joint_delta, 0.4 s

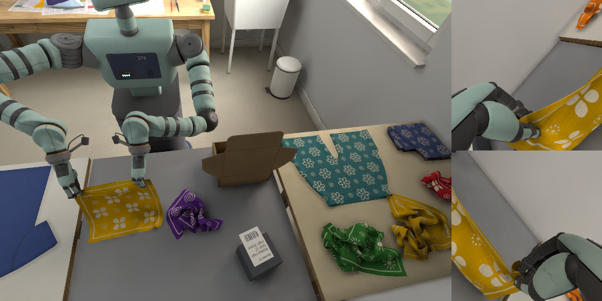R joints 96 69 -93 111 69 -58 88, 566 -188 963, 9 1 -100, 98 16 9, 0, tips 13 36 102, 18 47 104, 4 48 104. L joints 65 19 -39 96 61 -121 96, 568 17 970, 8 0 -100, -100 1 -8, 0, tips 12 -36 105, 19 -43 106, 3 -40 106. Torso joints 235. Base. Camera 988 191 1704, -58 14 -80, 16 99 6

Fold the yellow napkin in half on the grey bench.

R464515493566456476562500t500502499i500497499m500500500 L445498482566510450553500t501487496i498508497m501505498 B500500500
